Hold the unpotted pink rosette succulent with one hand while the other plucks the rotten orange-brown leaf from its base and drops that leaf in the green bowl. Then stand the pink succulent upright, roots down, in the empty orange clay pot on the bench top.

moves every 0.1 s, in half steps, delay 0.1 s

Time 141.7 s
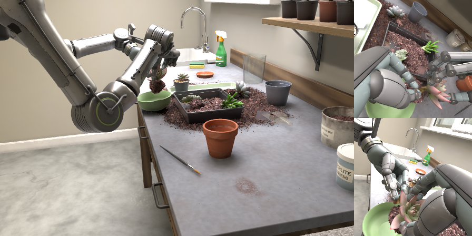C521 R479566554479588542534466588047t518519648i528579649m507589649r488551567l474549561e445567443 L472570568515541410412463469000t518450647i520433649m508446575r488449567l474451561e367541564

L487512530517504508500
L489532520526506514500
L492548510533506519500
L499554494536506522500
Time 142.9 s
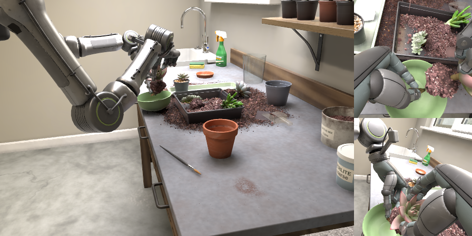C521 R479566554479588542534466588047t518519648i528579649m507589648r488551567l474549561e445567443 L471591571497570429418458462000t518450647i520433649m508446575r488449567l474451561e375535560

hold
hold
L496498499
hold
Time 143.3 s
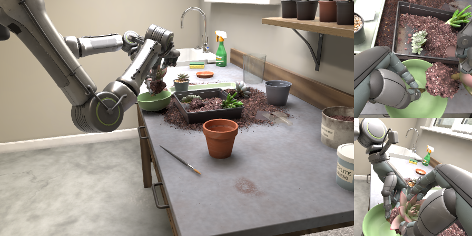C521 R479566554479588542534466588047t518519648i528579649m507589648r488551567l474549561e445567443 L471591571497571429418458461000t518450647i520433649m508446575r488449567l474451561e375536560

hold
Rt499511498m500495499
Lt503488496l500499500
hold
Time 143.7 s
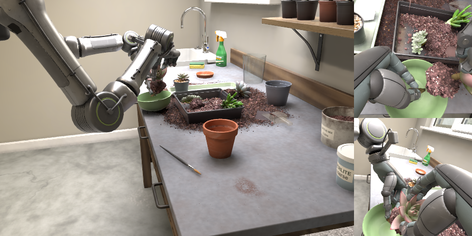C521 R479566554479588542534466588047t518520648i528579649m507589649r488551567l474549561e445567443 L471591571497571429418458461000t518450647i520433649m508446575r488449567l474451561e375535560

hold
hold
hold
hold
